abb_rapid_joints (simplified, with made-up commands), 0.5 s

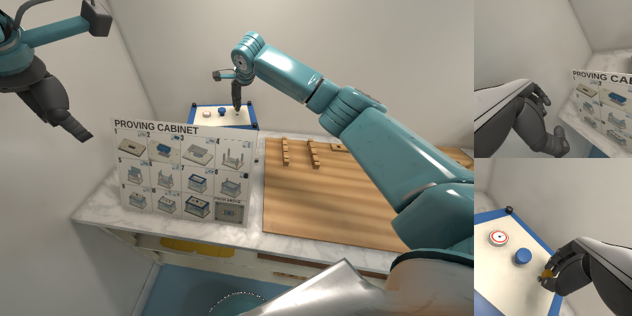R joints 92 30 -65 70 48 -84 49, 685 -243 210, 0 0 -100, 96 -26 0, 13, tips 15 33 124, 24 61 125, 6 60 125. L joints 143 28 -102 111 95 -100 110, 458 140 344, 0 -1 -100, -82 -58 0, 30, tips 16 -16 107, 16 -78 107, 6 -44 74. Torso joints 270. Base. Head -22 46. Camera 158 -30 506, 65 -26 -72, -37 -93 0
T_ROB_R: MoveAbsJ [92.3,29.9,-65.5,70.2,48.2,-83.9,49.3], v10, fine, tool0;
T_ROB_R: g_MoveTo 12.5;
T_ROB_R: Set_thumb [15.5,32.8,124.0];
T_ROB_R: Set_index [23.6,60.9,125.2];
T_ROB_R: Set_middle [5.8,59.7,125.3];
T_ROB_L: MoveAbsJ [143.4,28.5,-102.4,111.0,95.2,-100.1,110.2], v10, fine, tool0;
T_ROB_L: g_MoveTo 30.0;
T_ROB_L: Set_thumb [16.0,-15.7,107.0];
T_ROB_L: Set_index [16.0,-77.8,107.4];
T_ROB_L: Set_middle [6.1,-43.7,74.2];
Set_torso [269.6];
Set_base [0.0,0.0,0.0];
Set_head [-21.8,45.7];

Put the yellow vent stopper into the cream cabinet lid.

T_ROB_R: MoveAbsJ [90.7,30.4,-65.6,71.2,47.5,-83.0,50.1], v30, fine, tool0;
T_ROB_R: g_MoveTo 0.1;
T_ROB_R: Set_thumb [17.2,48.4,119.1];
T_ROB_R: Set_index [22.1,53.1,122.6];
T_ROB_R: Set_middle [5.8,51.8,121.8];
T_ROB_L: Set_thumb [16.1,-15.6,107.0];
T_ROB_L: Set_index [15.7,-77.7,107.3];
T_ROB_L: Set_middle [6.1,-43.5,73.5];
Set_base [-0.3,0.0,0.0];
